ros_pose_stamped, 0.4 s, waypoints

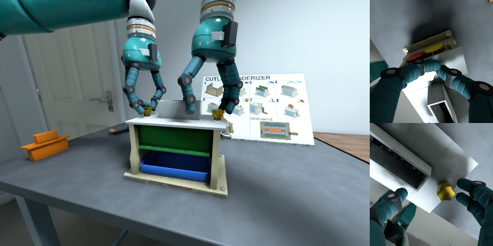R 438 127 160, -3 3 -100, 82 -57 -4, 71, tips 0 -44 146, 12 45 147, -12 45 147. L 416 282 153, 1 1 -100, 99 -16 1, 9, tips 0 16 143, 12 4 137, -12 -26 147. Base. Head 29 14. Camera 189 46 188, 85 47 -24, 49 -87 0
right_pose: {position: {x: 0.4379, y: 0.1267, z: 0.1600}, orientation: {x: -0.886, y: -0.463, z: 0.006, w: 0.019}}
right_gripper: {position: 0.0715}
right_thumb: {thumb_x: 0.0000, thumb_y: -0.0440, thumb_z: 0.1457}
right_index: {index_x: 0.0115, index_y: 0.0446, index_z: 0.1467}
right_middle: {middle_x: -0.0115, middle_y: 0.0445, middle_z: 0.1465}
left_pose: {position: {x: 0.4163, y: 0.2818, z: 0.1534}, orientation: {x: 0.762, y: 0.647, z: 0.007, w: 0.001}}
left_gripper: {position: 0.0092}
left_thumb: {thumb_x: 0.0000, thumb_y: 0.0155, thumb_z: 0.1427}
left_index: {index_x: 0.0115, index_y: 0.0042, index_z: 0.1370}
left_middle: {middle_x: -0.0115, middle_y: -0.0257, middle_z: 0.1470}
base: {forward: 0.0000, left: 0.0000, turn_left: 0.000}
head: {pan: 0.510, tilt: 0.244}

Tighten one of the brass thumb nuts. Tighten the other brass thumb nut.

right_pose: {position: {x: 0.4378, y: 0.1264, z: 0.1598}, orientation: {x: -0.886, y: -0.463, z: 0.006, w: 0.019}}
right_thumb: {thumb_x: 0.0000, thumb_y: -0.0444, thumb_z: 0.1457}
right_index: {index_x: 0.0115, index_y: 0.0442, index_z: 0.1468}
right_middle: {middle_x: -0.0115, middle_y: 0.0441, middle_z: 0.1468}
left_pose: {position: {x: 0.4152, y: 0.2805, z: 0.1528}, orientation: {x: 0.762, y: 0.647, z: 0.006, w: 0.001}}
left_gripper: {position: 0.0405}
left_thumb: {thumb_x: 0.0000, thumb_y: 0.0254, thumb_z: 0.1448}
left_index: {index_x: 0.0115, index_y: -0.0419, index_z: 0.1472}
left_middle: {middle_x: -0.0115, middle_y: -0.0250, middle_z: 0.1468}
